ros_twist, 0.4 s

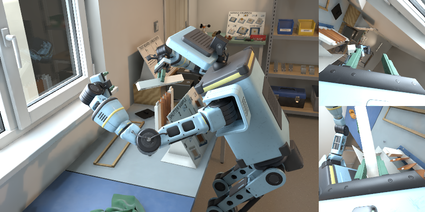R 463 -77 334, -15 77 -62, 66 -39 -64, 28. L 618 214 427, 13 -99 -6, 35 -1 94, 60. Base. Camera -80 1416 914, 32 -85 -42, -94 -34 -3

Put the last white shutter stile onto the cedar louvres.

right_twist: {linear: {x: 0.015, y: -0.111, z: -0.080}, angular: {x: -0.39, y: -0.94, z: 0.78}}
right_gripper: {position: 0.015}
left_twist: {linear: {x: 0.007, y: 0.012, z: 0.001}, angular: {x: 0.00, y: 0.00, z: 0.00}}
left_gripper: {position: 0.060}
cmd_vel: {linear: {x: 0.000, y: 0.000}, angular: {z: 0.000}}
